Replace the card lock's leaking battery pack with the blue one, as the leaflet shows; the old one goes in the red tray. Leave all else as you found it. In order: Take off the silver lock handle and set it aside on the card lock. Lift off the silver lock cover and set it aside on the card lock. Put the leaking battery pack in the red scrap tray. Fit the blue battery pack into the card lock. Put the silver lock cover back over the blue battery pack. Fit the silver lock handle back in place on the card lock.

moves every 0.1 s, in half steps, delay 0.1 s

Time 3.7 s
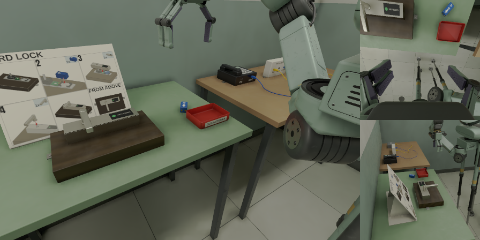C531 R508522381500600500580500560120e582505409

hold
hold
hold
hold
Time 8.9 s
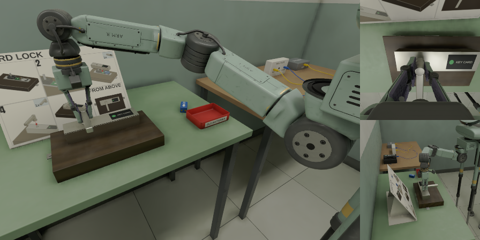C531 R430573381501600500585499553019e517529395

R499460498
R498458501
R500466500
hold
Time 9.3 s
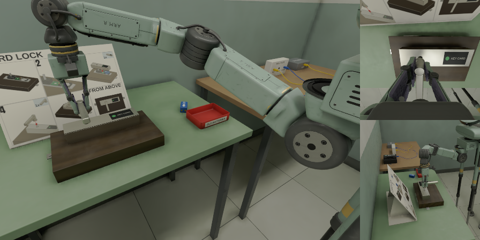C531 R429564381500600500585500553019e516525392

hold
hold
hold
hold
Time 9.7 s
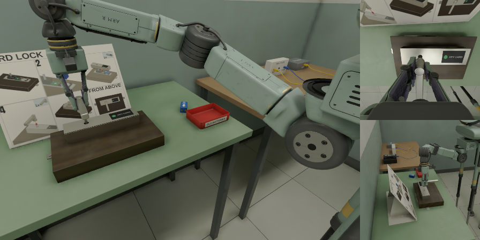C531 R429563381500600500585500553019e516525392

R530500508498518501500
R562500517498538501500e565480553
R585496526500550500500
R597496529499556498500
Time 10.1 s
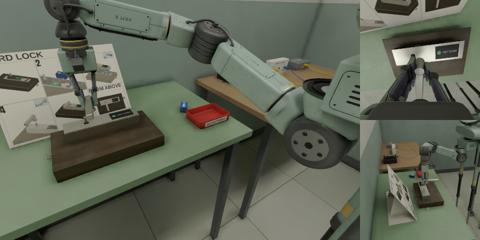C531 R438563384500600500593500537019e523523397

R603500529499560498500e598488560
R603500529498560499500e595502557
R599498528498558499500e593496545
R599500528499558498500e593502538
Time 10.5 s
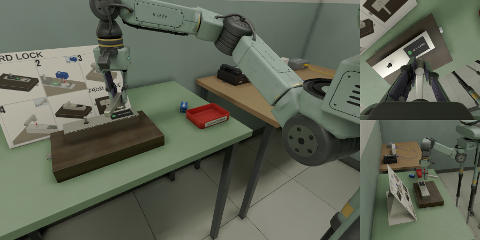C531 R459563390499600500600501494019e543520410

R601502528499560498500e593512536
R599508528499562498500e596506527
R588524527498566499500e589502519
R574546523499572498500e574528523
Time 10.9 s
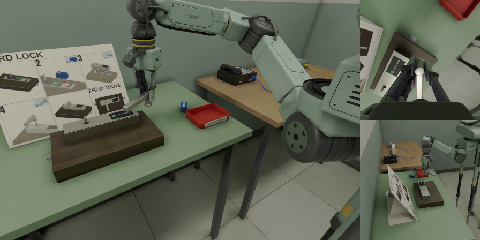C531 R480565396499600501587501451019e564521417

R548570513499568498500e548538521
R525586507499560498500e529530514
R509586503500538500500
R502578499500516500500
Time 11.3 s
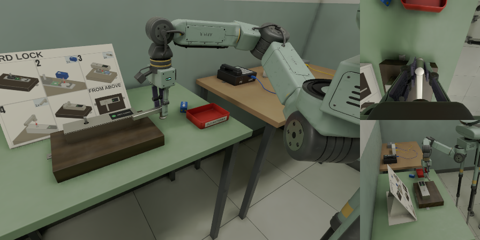C531 R489582398500600500554500416019e576528422

R500560500
R500536500
R500514500
hold
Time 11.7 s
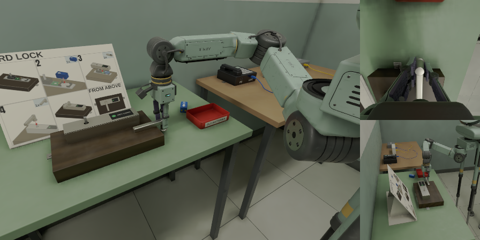C531 R489591398500600500553500415019e576531423

R500502500
hold
R500502500500500500540
R500502500500500500540
R500500500500500500540
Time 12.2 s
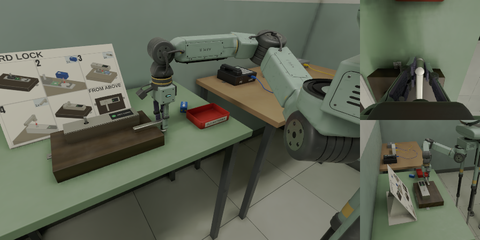C531 R489592398500600500553500415023e576532423

R500498500500500500540
R500492500500500500540
R500468500500500500540
R498438501500500500533
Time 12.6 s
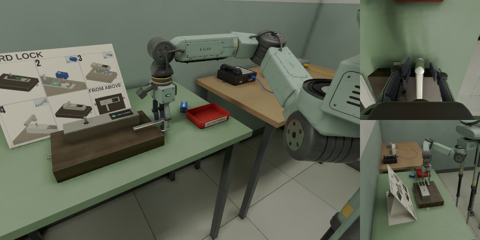C531 R489590398500600500553500415052e576531423

R489416497
R470410492
R441434487
R415462482
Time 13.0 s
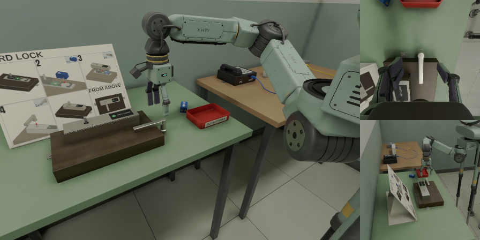C531 R485573397500600500553500415080e573524420

R399484479
R395496478
R397500477
R397504477
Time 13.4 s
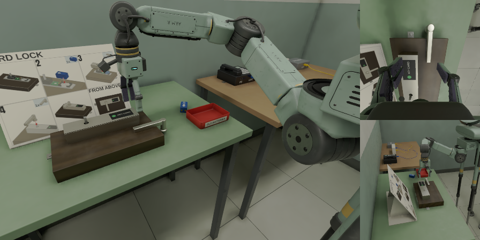C531 R461569392501600500553499415080e547522413

R400512481
R409522482
R435546486
R467568494
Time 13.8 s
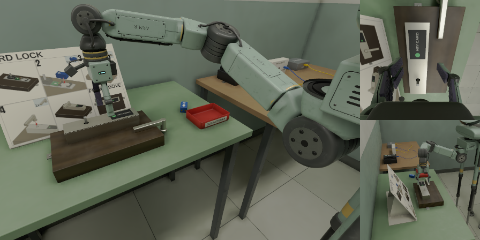C531 R442574388501600500553499415080e530527405

R487570500
R496554501
R500530500
R502510499
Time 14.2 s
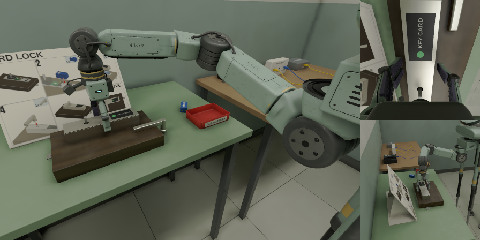C531 R441585388500600500553500415080e529531406

hold
hold
hold
R500500500500500500460
R500500500500500500460
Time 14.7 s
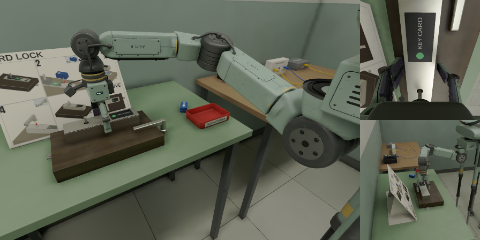C531 R441586388500600500553500415080e529532407

R500500500500500500460
R500500500500500500460
R500500500500500500460
R500500500500500500460
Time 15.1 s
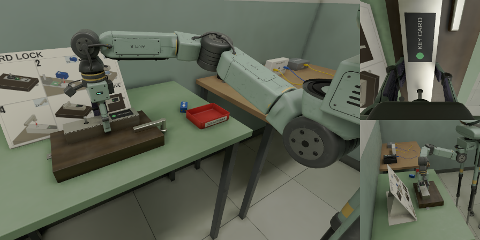C531 R441586388500600500553500415058e529532407

R500500500500500500490
R500500500500500500490
R500488500500500500490
R500468500
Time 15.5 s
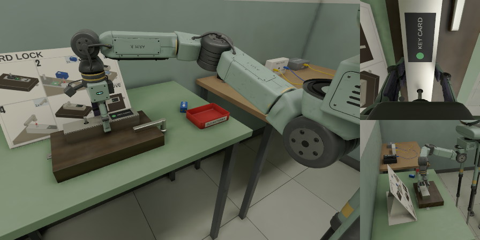C531 R441586388500600500553500415057e529532407

R499442498
R499424498
R500426481
R501440449
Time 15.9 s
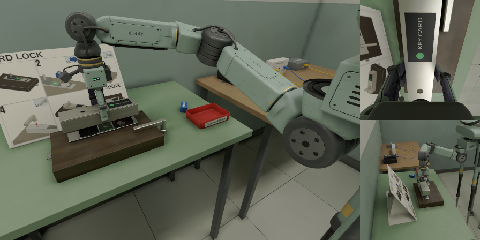C531 R441571387500600500552500415057e528525404

R502466424
R503486409
R503512409
R503538422
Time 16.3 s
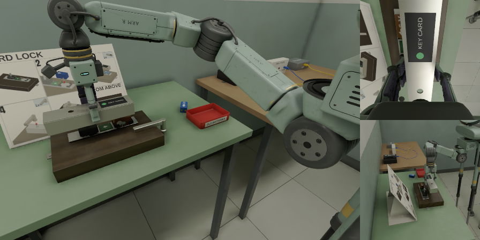C531 R441567371500600501553501415057e526522400

R501562443
R500578473
R500570494
R502550499
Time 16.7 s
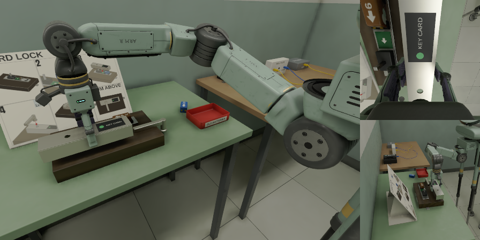C531 R442583361500600500553500415057e523528400

R500526500
hold
hold
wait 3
R500500500500500500515
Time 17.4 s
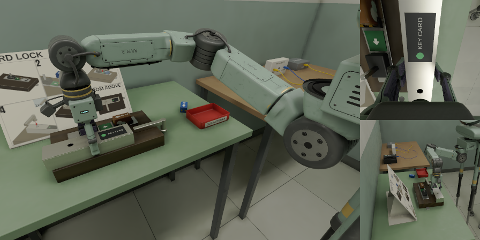C531 R442586361500600500553500415057e523529401

hold
hold
R500494500
R500470500
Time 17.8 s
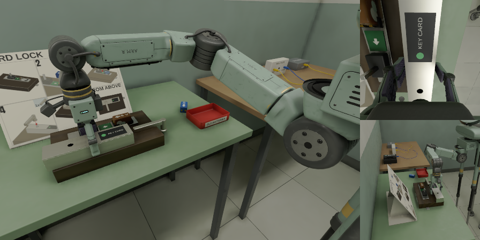C531 R442585361500600500553500415073e523529401

R502444506
R511436528
R519448555
R527472580
